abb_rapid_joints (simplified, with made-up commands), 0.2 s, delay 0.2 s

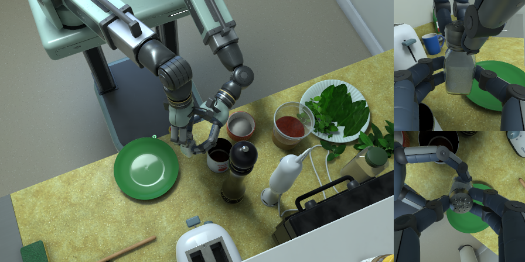R joints -19 104 94 -4 -92 59, 575 -9 1111, 22 0 -98, 74 -66 17, 22, tips 0 -19 145, 12 20 146, -12 20 146. L joints 5 73 19 88 -64 -25, 586 -4 1055, 48 -86 -16, -87 -46 -18, 30, tips 0 24 145, 12 -23 146, -12 -23 146. Torso joints 715. Camera 985 -146 2187, -35 14 -93, 38 92 0
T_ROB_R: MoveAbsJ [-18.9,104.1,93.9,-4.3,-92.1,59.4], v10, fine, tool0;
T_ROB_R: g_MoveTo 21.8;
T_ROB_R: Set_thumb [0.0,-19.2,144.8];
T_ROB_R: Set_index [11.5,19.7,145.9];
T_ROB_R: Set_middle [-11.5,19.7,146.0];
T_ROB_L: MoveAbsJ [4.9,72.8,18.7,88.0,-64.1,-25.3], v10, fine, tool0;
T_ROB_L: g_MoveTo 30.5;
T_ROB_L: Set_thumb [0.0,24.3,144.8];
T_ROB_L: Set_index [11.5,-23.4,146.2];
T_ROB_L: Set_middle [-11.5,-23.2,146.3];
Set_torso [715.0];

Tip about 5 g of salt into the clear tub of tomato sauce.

T_ROB_R: MoveAbsJ [-18.5,104.3,92.5,-3.6,-92.1,10.5], v30, fine, tool0;
T_ROB_R: g_MoveTo 6.8;
T_ROB_R: Set_thumb [0.0,11.0,129.8];
T_ROB_R: Set_index [11.5,-7.1,133.1];
T_ROB_R: Set_middle [-11.5,-5.0,135.1];
T_ROB_L: MoveAbsJ [6.1,74.3,41.5,84.2,-70.9,-24.2], v500, fine, tool0;
T_ROB_L: g_MoveTo 15.8;
T_ROB_L: Set_thumb [0.0,-8.2,129.1];
T_ROB_L: Set_index [11.5,2.5,136.3];
T_ROB_L: Set_middle [-11.5,3.7,135.6];
